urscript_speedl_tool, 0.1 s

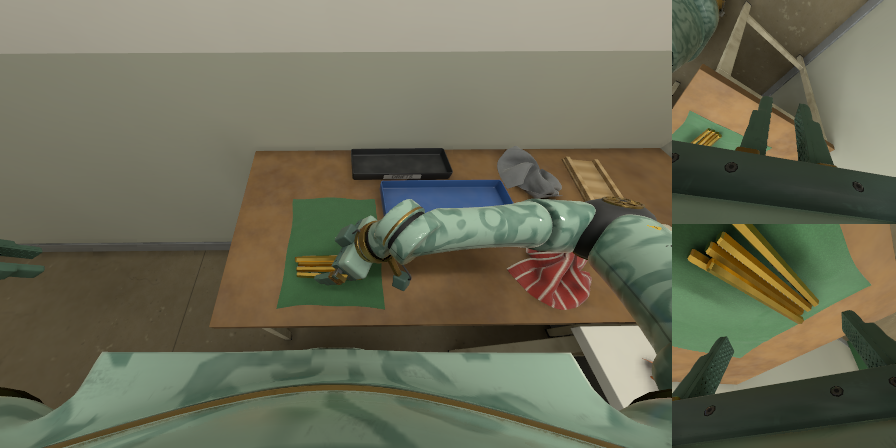R -3 451 200, -50 84 20, -46 -6 -88, 110. L -470 320 132, 16 95 25, -54 -13 83, 24. Base. Head 0 58. Camera 546, 0 85 53, 100 0 0

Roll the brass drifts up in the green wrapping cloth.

speedl(in_tool([0.139, 0.058, -0.016, -0.04, 0.78, -0.52]), a=5) # right
rq_move(0) # right
speedl(in_tool([0.000, 0.000, 0.000, 0.00, 0.00, 0.00]), a=5) # left
rq_move(199) # left
set_base([0.000, 0.000, 0.00])
set_head([0.00, 0.00])
